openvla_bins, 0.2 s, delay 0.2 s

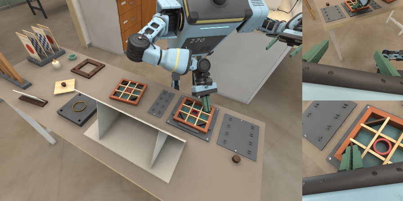R 275 41 750, 19 98 10, -96 20 -20, 4. L 680 -264 809, -71 70 6, -48 -54 69, 110. Base. Camera 623, 1 -66 -75

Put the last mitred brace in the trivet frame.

128 128 128 128 128 128 43 128 128 128 128 128 128 255 128 128 128
